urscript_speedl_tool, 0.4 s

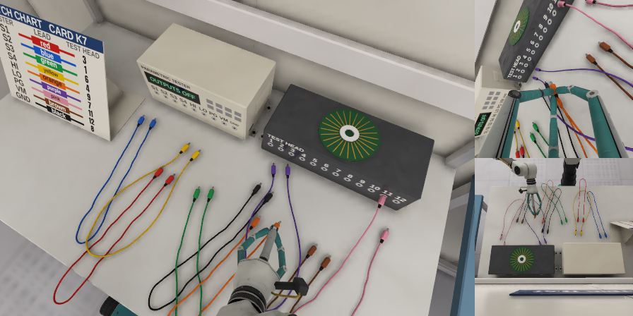R 77 632 125, 30 68 67, -27 74 -62, 7, tips 0 -6 199, 10 5 199, -11 5 199. Base. Camera 724, 0 89 45, 100 0 0

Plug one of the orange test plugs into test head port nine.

speedl(in_tool([0.183, -0.093, 0.066, 0.07, -0.17, -0.15]), a=5)
rq_move(255)
set_thumb([0.000, -0.002, 0.000])
set_index([-0.003, 0.000, -0.001])
set_middle([0.003, 0.001, -0.001])
set_base([0.000, 0.000, 0.000])
